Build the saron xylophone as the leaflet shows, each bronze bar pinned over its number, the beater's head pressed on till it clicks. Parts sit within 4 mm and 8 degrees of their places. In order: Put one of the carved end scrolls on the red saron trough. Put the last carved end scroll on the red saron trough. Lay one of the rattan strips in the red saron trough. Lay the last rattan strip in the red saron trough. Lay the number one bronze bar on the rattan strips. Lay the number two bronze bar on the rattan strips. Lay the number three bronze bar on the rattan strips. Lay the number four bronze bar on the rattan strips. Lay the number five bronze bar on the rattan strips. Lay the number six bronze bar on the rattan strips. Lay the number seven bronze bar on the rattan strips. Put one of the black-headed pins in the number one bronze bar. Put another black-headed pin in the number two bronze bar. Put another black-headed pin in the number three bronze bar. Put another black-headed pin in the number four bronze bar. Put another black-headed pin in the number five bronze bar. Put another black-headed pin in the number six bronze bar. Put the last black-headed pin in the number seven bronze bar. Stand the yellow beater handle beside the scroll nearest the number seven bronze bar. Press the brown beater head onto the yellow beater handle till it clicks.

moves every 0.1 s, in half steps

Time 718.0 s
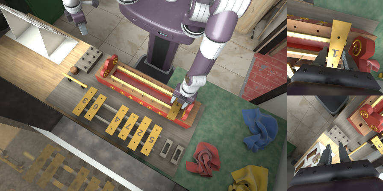C569 R433672392500600500544500410026e467564426 L552704313494599488588500453050e559583347

L500462506
L489456497
L472462483
L445478461501500499500
L422492439
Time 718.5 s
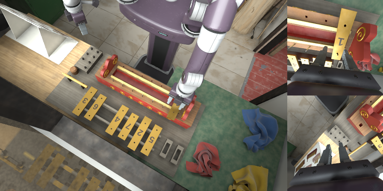C569 R433672393500600500544500410026e467564426 L543696307494599488588499453050e556578350

L406498426501502499500
L399498422
L397498422
L398498423
L405500428500500503500
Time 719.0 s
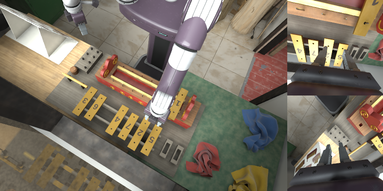C569 R433672392500600500544500410026e467564426 L517696287495599489588499452050e542589340

L419508439500502503500
L444524457
L466538474
L485538487499500501500
L494528497
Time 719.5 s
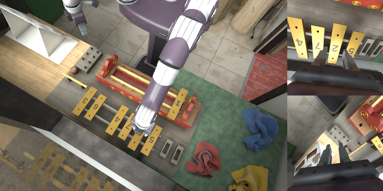C569 R433672392500600500544500410026e467564427 L506703278495599490587499451050e534603334

L500514500
hold
hold
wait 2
L500508500
L499520499
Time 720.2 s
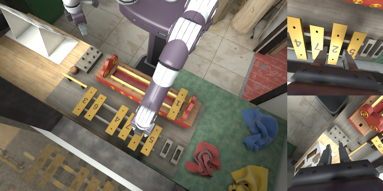C569 R433672392500600500544500410026e467564427 L506705278495599490587500451050e534605333

L500528497499500501500
L500528497
L500522497
L500514500
L500506500499500501500
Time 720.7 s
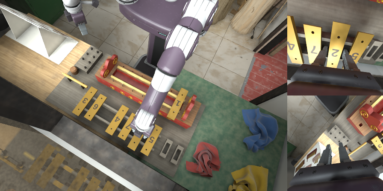C569 R433672392500600500544500410026e467564427 L505712277494599489587500451050e533610332

hold
hold
hold
L501498501500500500460
L501498501500500500460
L501498501500500500460
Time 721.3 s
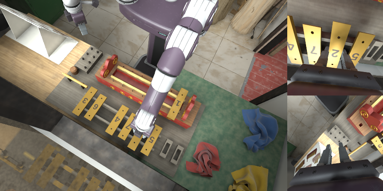C569 R433672392500600500544500410026e467564427 L505712277494599489587500451040e533610331

hold
L503488503
L503472503
L506444509
L511420520
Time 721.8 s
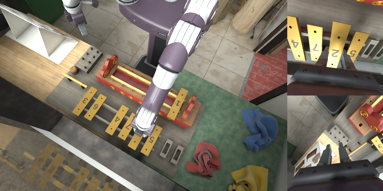C569 R433672392500600500544500410026e467564427 L506706278494599489587500451040e534606333

L523416539
L540432559
L558460577
L571482590
L578494597504498499500
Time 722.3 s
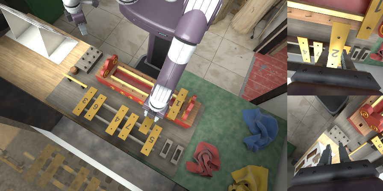C569 R433672392500600500544500410026e467564427 L519694296493599488587500451040e542586344

L579498599
L572498592
L564498583
L553500569501498499500
L543500556
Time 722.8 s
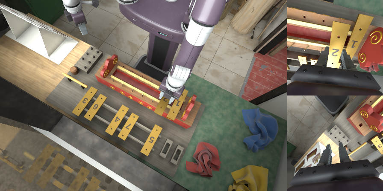C569 R433672392500600500544500410026e467564426 L536695316494599489588500453040e551577354

L531504537e510492504
Re500500500 L517510520
L507510507
hold
hold
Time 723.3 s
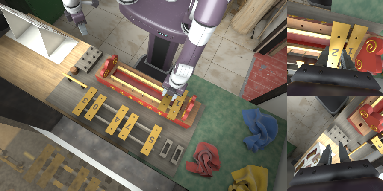C569 R433672392500600500544500410026e467564426 L539697320494599490588500453040e552577354

hold
L500496503
hold
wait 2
L500500500499500499500
L500506497
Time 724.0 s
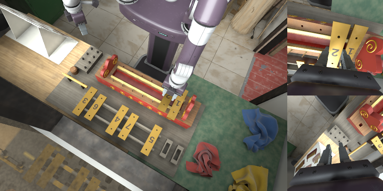C569 R433672392500600500544500410026e467564426 L539698320495599490588500453040e552577354

L500514500497500500500
L501518501
L500518503
L501514501
L501506501
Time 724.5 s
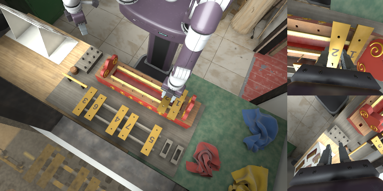C569 R433672392500600500544500410026e467564426 L539703319495599489588499453040e551581351

hold
L500496503
hold
R501500499500498500524 L501498501500500500514
R502504484500494500500 L501498501500500500510
R502510465499492501500 L501496501
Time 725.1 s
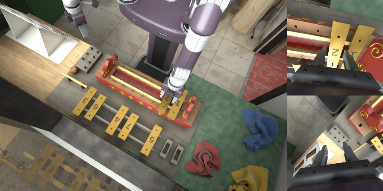C569 R433672391500600500546500411050e467565425 L539704319495599488588499453052e550581350

R502518439497486503500 L503482503
R504524418496480504500 L504464501
R507530398494476506500 L513448490500502500500
R507532387493474504500 L522440476500502503500
R506534380493472504500 L533442457500502503500
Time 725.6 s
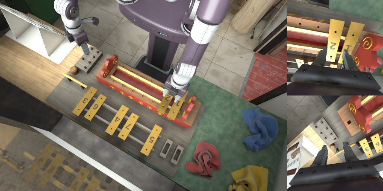C569 R434679368497600497561500421050e462572410 L541694317494599488588500452050e554575356

R506534377491472506500 L542450440
R506536377491472506500 L543462441500502500500
R507536378491472506500 L542468448501502499500
R507534381491472506500 L549474447
R506534386491474506500 L559476443503498497500
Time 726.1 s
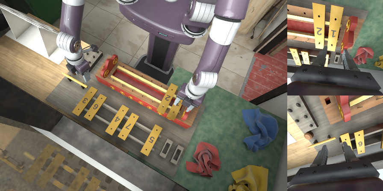C569 R435689336494599492579500439050e461587390 L552684302493599489587501451050e562573353

R506536400493476504500 L556472437
R505538417493480504500 L546468438501500496500
R502542445494488503500 L535470447
R499542470496494501500 L526474458
R497536489 L517480472500498500500
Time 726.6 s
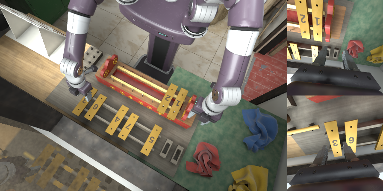C569 R436700317493599488587500451050e460603378 L564677286495599491587500451050e567576347

R499524499497498500500 L510486485
R499510501 L506492492
R500502503
L500498503
hold
hold
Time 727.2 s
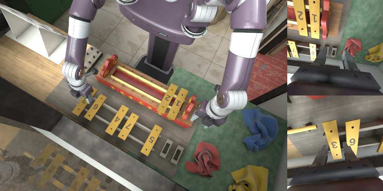C569 R436703316493599487587500451050e460606377 L565676284495599491588500452050e568577346

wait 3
R497498503
hold
R499498504
hold
hold
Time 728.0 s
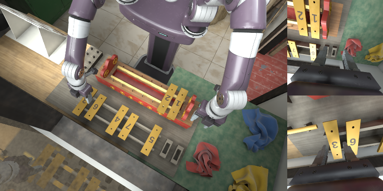C569 R436703317493599487587500451050e460606377 L565676284495599491588500452050e568577346

R499508501
R497520500
R496528499497500500500
R497528500
R497520503
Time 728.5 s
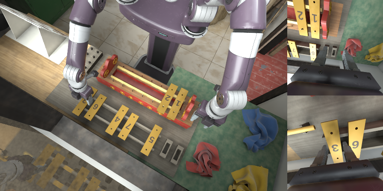C569 R435709316493599486587499451050e459610376 L565676284495599491588500452050e568577346

R499512501
R499506501
hold
hold
hold
R500498503500500500460
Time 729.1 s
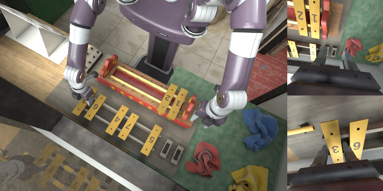C569 R435711316493599486587499451045e459611375 L565676284495599491588500452050e568577346

R500498503500500500460
R500498503500500500490
R500498503500500500490
R500488503500500500490
R501470504
R504442507
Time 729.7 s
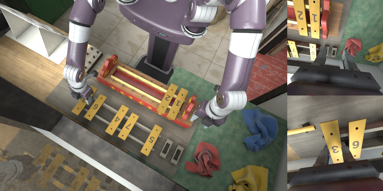C569 R435708316493599486587499451040e459609376 L565676284495600491588500452050e568577346

R511420517
R528420515
R551440501500498500500
R574466484
R591486473501498499500
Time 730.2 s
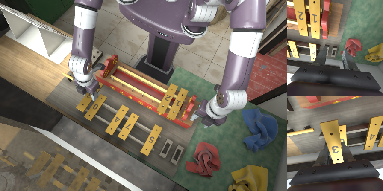C569 R448694316493599486588500452040e466597380 L565676284495599491588500452050e568577346

R604496483
R614496506
R624494524
R628494532500500500500
R628494529
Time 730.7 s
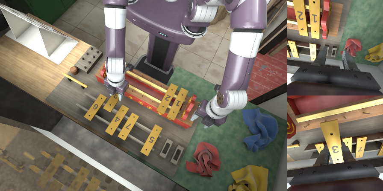C569 R479694318492599486588500452040e482594380 L565676284495599491588500452050e568577346

R627496527
R627498527
R627496527
R618494527
R607494524
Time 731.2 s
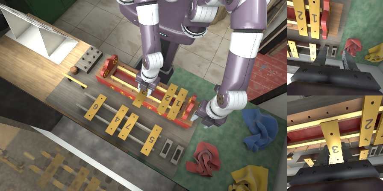C569 R512694324492599486588500452040e500592383 L565676284495599491588500452050e567577346

R589496520
R572498517
R551504512
R525510509
R507510504
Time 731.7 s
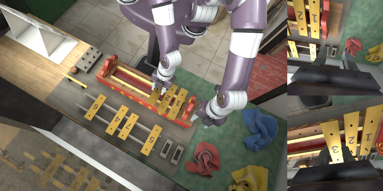C569 R526696326493599487588500452040e510595384 L565676284495599491588500452050e567577346

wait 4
R500496503
hold
hold
hold
R501502504
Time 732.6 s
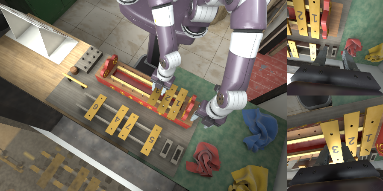C569 R526696326493599486588499452040e510595384 L565676284495599491588500452050e567577346

R501510504499500501500
R501518504
R500522503
R497520503
R497516503
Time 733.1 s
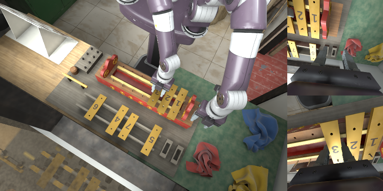C569 R526703326493599486588500452040e511599382 L565676284495599491588500452050e567577346

R500506503
R500498503
hold
hold
R500498503500500500515
R500498503500500500510
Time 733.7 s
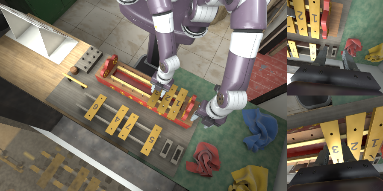C569 R526703326493599486588500452055e511600382 L565676284495599491588500452050e567577346

hold
hold
R499490504
R501470507
R494458503
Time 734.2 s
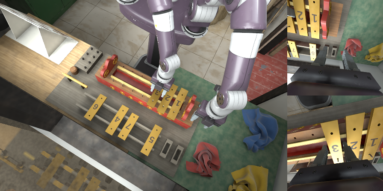C569 R527701327493599486588500452050e511598383 L565676284495599491588500452050e567577346

R479458493499500501500
R455470474
R429486455497500503500
R408496439494500503500
R396498431493500504500
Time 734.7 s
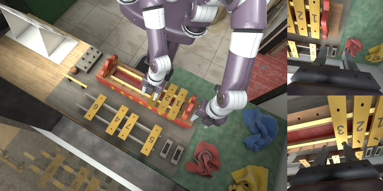C569 R513695318491598484588500452050e503596380 L565676284495599491588500452050e567577346

R392496426491502506500
R389498426491502506500
R395500429490500504500
R408504436491500503500
R427516451494500503500
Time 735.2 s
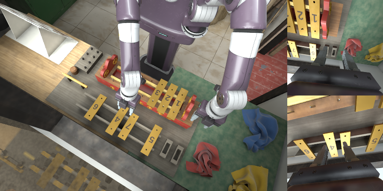C569 R485695299488597478588500452050e489605372 L565676284495599491588500452050e568577346

R451532467494500503500
R473538484
R489532494
R499518499
hold
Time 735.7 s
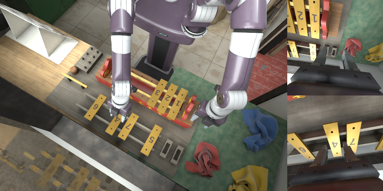C569 R478703294487596476588500452050e485614369 L565676284495599491588500452050e568577346

R500500503
hold
hold
hold
R497508500
R494518497
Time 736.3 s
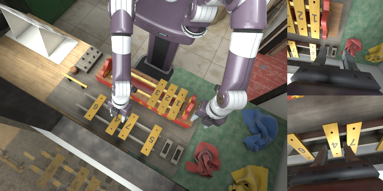C569 R478704294487596476588500452050e485615368 L565676284495599491588500452050e568577346

R493526496499502501500
R493526496
R494522497
R497514500
R499506501
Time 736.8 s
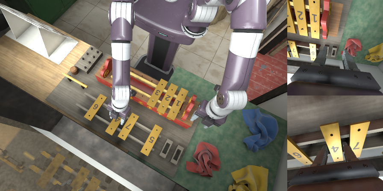C569 R477711292486596476587500451050e485621367 L565676284495599491588500452050e568577346

hold
hold
hold
R499498504499500499460
R499498504499500499460
R500498503500500500461
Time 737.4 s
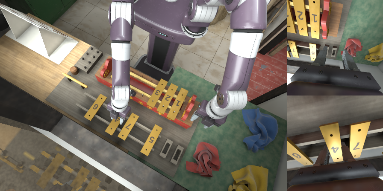C569 R477711292487596475587500451040e485621367 L565676284495599491588500452050e568577346

hold
R500488503
R500472503
R503444509
R510422521
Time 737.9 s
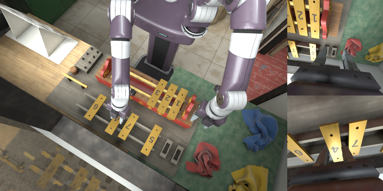C569 R477706293487596476587500451040e485617368 L565676284495600492588500452050e568577346

R525418540
R544436560
R562460576
R576482587503498500500
R582494593
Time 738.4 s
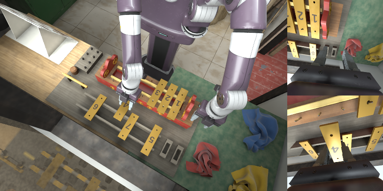C569 R490693308486596475588500452040e492597378 L565676284495600492588500452050e568577346

R582498593
R576498587
R568498579501498499500
R556498566
R546500553
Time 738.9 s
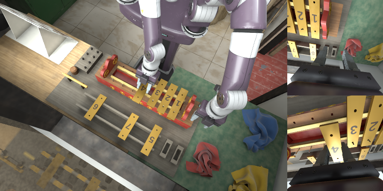C569 R509694328487596476588500453040e502589389 L565676284495600492588500452050e567577346

R532504539
R518510521
R506510509
R501504504
hold
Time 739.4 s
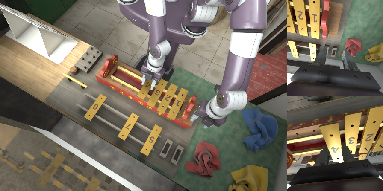C569 R514696333487596476588500453040e505589390 L565676284495599491588500452050e567577346

hold
hold
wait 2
R499504501
R499512501
R499518504
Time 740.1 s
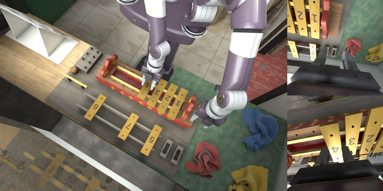C569 R514698333487596476588500453040e505590390 L565676284495599491588500452050e567577346

R499520504499500501500
R500520503
R500516503
R500506503500500500500
hold
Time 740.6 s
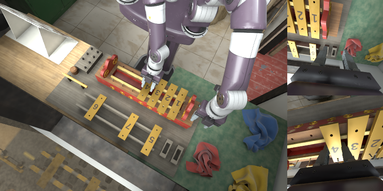C569 R514704333487596476588501453040e506594388 L565676284495599491588500452050e567577346

hold
hold
R500498503500500500514
R500498503500500500510
hold
hold
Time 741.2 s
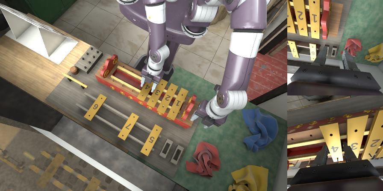C569 R514703333487596476588500452050e506594388 L565676284495599491588500452050e567577346

R500490506
R501474510
R495458518500502500500
R481452529501506499500
R456456543504510496500
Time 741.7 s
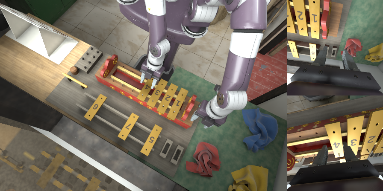C569 R512696336487596477587500451050e504588392 L565676284495599491588501452050e567577346

R427466557506516494500
R407472565507520493500
R399472571509522494500
R396470573509522494500 L492502500
R397470575509522494500 L476508495
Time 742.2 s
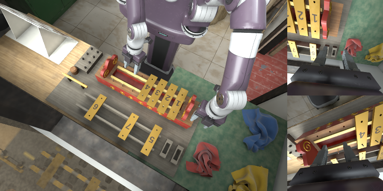C569 R490688352490598484578498437050e490575403 L565676284495599491588500452050e567578345

R397470575509524494500 L455518488
R394470575509524494500 L432528482497502500500
R396472573509522494500 L413536476496502501500
R397472575509522494500 L397542472496500501500
R397470575509524494500 L390544470496500501500
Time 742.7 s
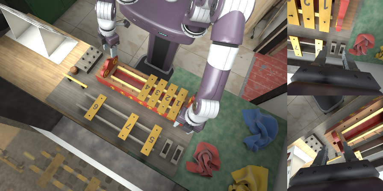C569 R463680371494599491564497423050e477567417 L546685278495599490587500451050e558585339

R398470573509522494500 L390544470494500503500
R406472569509520494500 L401544473
R416476562509520497500 L415546476494500503500
R429480550507516499500 L438548482
R444484540507512499500 L463548488
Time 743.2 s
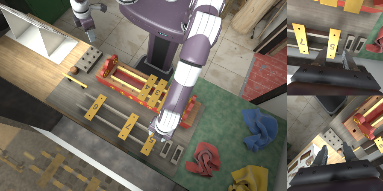C569 R440674388499600497549498413050e470564425 L522697271494599487587499451050e544599332

R458488532504510499500 L483540494
R471490522504508499500 L493530498
R483494514 L499518501
L500506500
R499498504
